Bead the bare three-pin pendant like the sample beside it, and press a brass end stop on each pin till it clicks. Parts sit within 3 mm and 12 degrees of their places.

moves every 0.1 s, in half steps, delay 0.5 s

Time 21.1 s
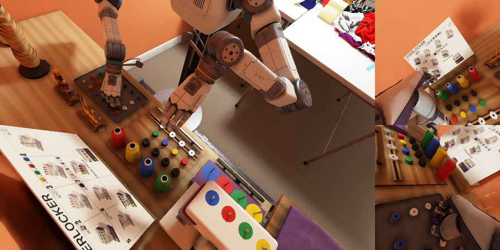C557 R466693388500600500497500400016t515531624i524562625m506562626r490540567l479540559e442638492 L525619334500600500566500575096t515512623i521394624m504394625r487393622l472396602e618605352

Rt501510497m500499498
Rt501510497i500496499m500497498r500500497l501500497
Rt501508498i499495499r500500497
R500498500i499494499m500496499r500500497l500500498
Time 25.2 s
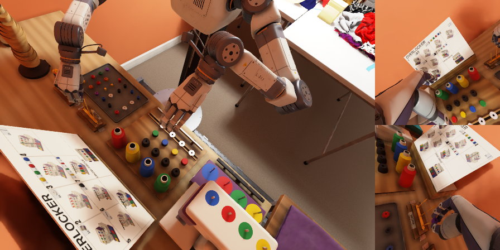C557 R437667369500600500497500400008t515534624i524558626m506557626r489542557l478542552e433623475 L525619334500600500566500575096t515512623i521394624m504394625r487393622l472396602e618605352

R500562502
R500560500
R500550500
R500536500i498494498
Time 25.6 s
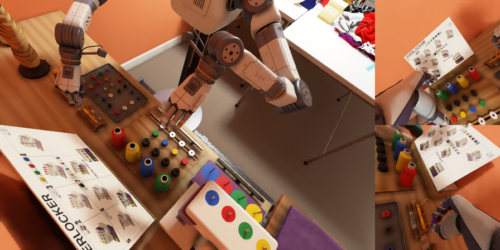C557 R437669369500600501497501400008t515534624i524558626m506557626r489542557l478542552e433623475 L525619334500600500566500575096t515512623i521394624m504394625r487393622l472396602e618605352

R500518500
R500508500
hold
hold
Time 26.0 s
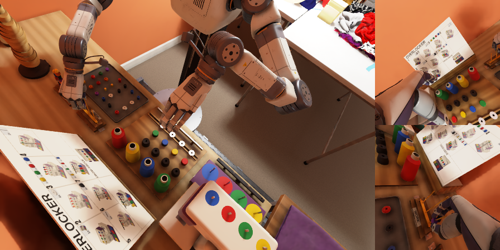C557 R436681369500600501497501400008t516534624i524558626m506557626r489542557l478542552e436627475 L525619334500600500566500575096t515512623i521394624m504394625r487393622l472396602e618605352

hold
Rt501504499i500497499m500499499
R500496500t500501500i500499500m500499500
R500486500t500498500i500502500m500502500
